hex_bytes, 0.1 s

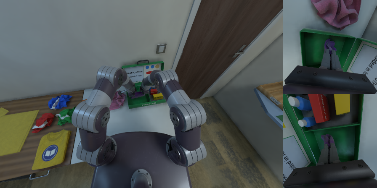R 22 714 531, -10 95 29, 19 30 -93, 8. L -87 712 505, -1 95 32, -19 -32 93, 7. Base. Head 0 54. Camera 834, 0 81 58, 100 0 0

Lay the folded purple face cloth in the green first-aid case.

80283B8347C27FD80AEFF8057C382E83E800804F1E800800800800800
